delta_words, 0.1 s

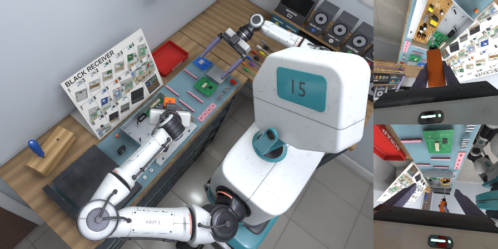R 240 905 810, -64 57 -52, 63 0 -77, 128. L 49 857 543, 0 71 70, -100 0 0, 42. Base. Camera 1109, 12 87 48, 99 -14 0

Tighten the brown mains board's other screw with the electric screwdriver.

R right 0 tipaway 0 L right 27 away 51 cw 4 close 10 B500500500
